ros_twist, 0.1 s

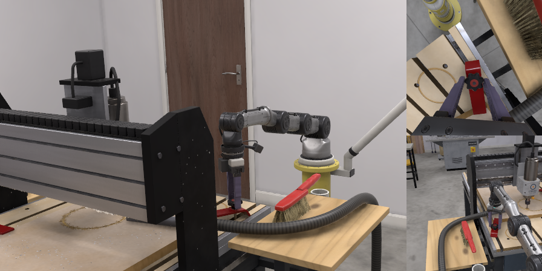R 647 30 927, 0 0 -100, 61 79 0, 45. Camera 1885 838 1468, -79 -58 -22, -58 81 -5

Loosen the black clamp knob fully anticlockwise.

twist: {linear: {x: 0.000, y: 0.000, z: 0.000}, angular: {x: 0.00, y: 0.00, z: 2.00}}
gripper: {position: 0.035}
